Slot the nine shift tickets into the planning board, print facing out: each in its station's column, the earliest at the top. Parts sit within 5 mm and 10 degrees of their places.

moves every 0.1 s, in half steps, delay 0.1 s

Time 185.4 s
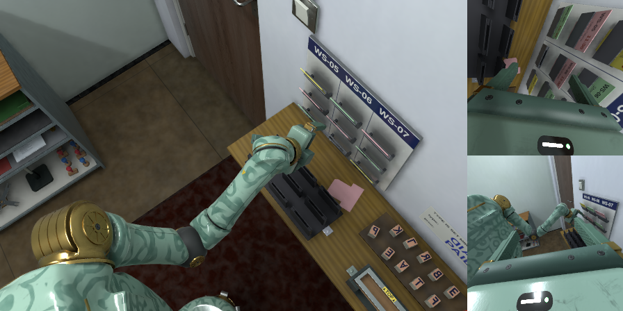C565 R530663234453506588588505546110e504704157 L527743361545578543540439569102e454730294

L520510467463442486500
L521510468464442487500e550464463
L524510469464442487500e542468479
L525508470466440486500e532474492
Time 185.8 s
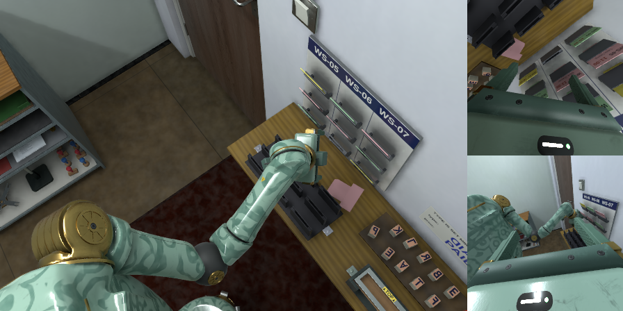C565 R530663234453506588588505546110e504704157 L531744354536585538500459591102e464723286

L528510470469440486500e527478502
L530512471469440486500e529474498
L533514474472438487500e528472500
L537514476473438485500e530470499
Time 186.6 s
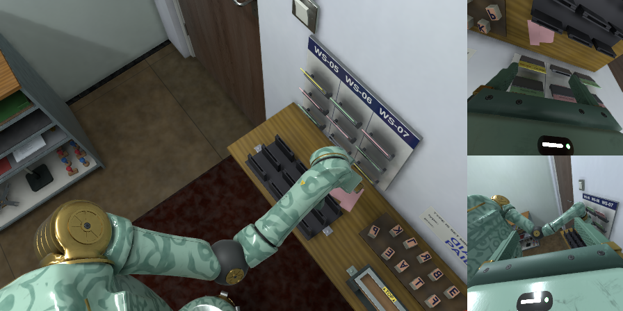C565 R530663234453506588588505546110e505704157 L545749344525592530426498568102e474713287

L506504498
L503502500
L500502500500500500500
hold
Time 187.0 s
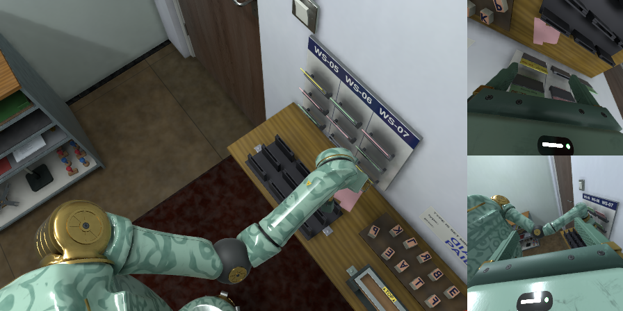C565 R530663234453506588588505546110e505704157 L546750344525592530423500564102e475713287

hold
R500512500e504498486 L498512501e505504496
R500526500e508506471 L498528501e508516491
R500542500e508518465 L500544500e510530487
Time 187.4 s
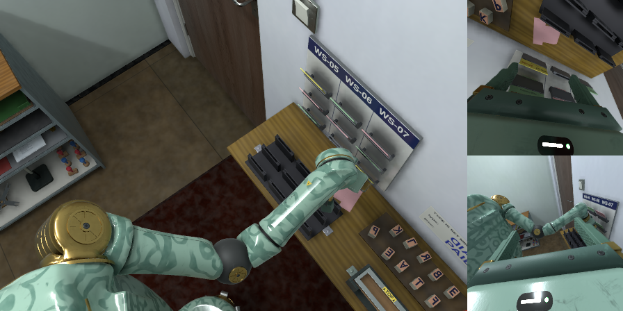C565 R530665234453506588588505547110e505704156 L546751344525592530423500564102e475713286

R502554499e506528469 L502552499e510538487
R502554499e506532475 L500552500e510540487
R500548500e508534481 L498548501e510540487
R497546500e509534485 L498546501e511540489
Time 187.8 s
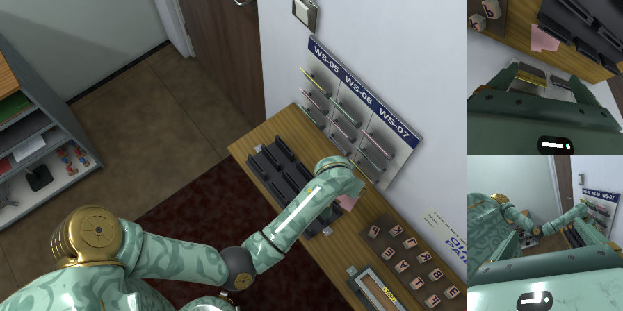C565 R530676234453506588588505546110e506712149 L546763344525592530423500564102e477723283

R497542500e509534488 L499544498e511540489
R499542498e509534488 L499542498e511538489
R499540498e510532487 L500540500e513536487
R497538500e510532487 L500536500e516534488
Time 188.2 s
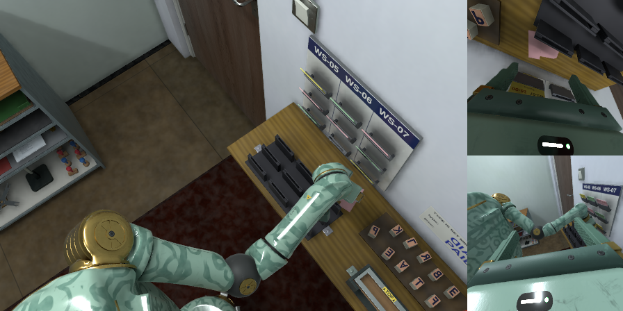C565 R530685234453506588588505546110e507720146 L546772344525592530423500564102e479732281

R496526501e514526489 L498524501e518528484
Re510510490 Le513512487
hold
hold
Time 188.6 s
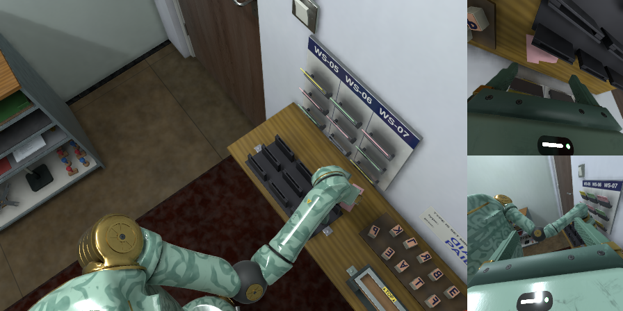C565 R530688234453506588588505546110e509723144 L546774344525592530423500564102e481736279

L497504500
hold
L500506500
L501510502
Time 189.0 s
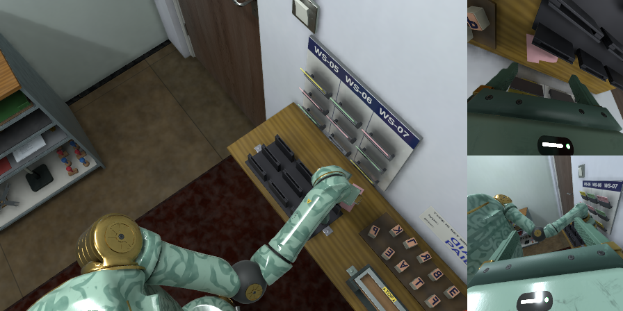C565 R530688234453506588588505546110e509723144 L546775344525592530423500564102e481735279

L504518502498500501500e500506516
L511534504495502504500e496512531
L516546508495502504500e495514542
L516550510495502504500e496510547
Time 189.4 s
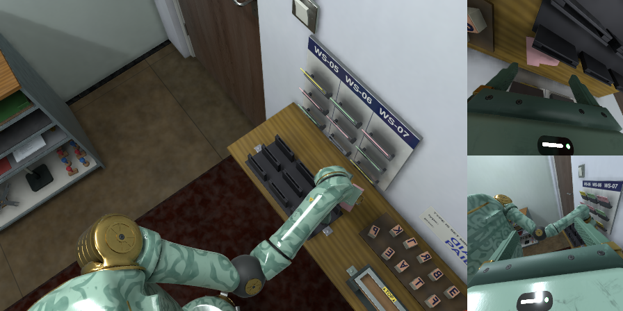C565 R530688234453506588588505546110e509723144 L548780345523593528423500564102e481737282

L513550510495500504500e498504542
L512544509494500502500
L511536507
L509528505497500500500
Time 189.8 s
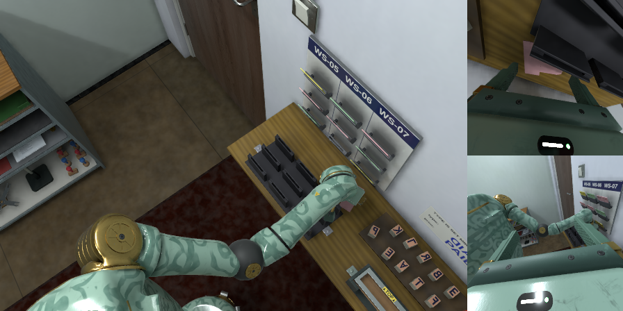C565 R530688234453506588588505546110e509723144 L551790347521595525424500564102e480738293

L507522505498500501500
L505516503
L502510503
hold
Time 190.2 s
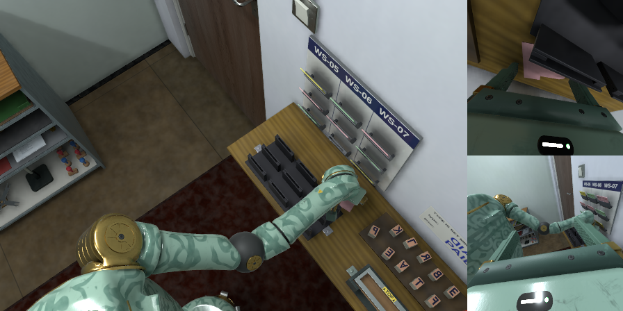C565 R530688234453506588588505546110e509723144 L552793348520595524424500564102e481737296

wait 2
L502504499
L502508499
hold
L500506500
